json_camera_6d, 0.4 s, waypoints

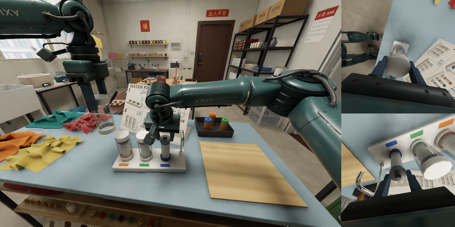R -22 93 448, 4 65 75, -99 -6 10, 44. L -226 -36 360, 0 89 46, -2 -46 89, 55. Base. Head -5 28. Camera 432, 0 -89 -46
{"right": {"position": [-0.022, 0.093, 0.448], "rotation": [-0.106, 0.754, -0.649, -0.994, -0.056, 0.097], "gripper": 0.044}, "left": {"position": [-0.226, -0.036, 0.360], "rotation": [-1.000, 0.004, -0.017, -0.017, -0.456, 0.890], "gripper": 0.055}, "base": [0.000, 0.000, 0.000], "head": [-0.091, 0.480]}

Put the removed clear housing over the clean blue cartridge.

{"right": {"position": [-0.022, 0.096, 0.450], "rotation": [-0.106, 0.736, -0.669, -0.994, -0.053, 0.099], "gripper": 0.063}, "left": {"position": [-0.226, -0.036, 0.360], "rotation": [-1.000, 0.004, -0.017, -0.017, -0.456, 0.890], "gripper": 0.045}, "base": [0.000, 0.000, 0.000], "head": [-0.090, 0.480]}
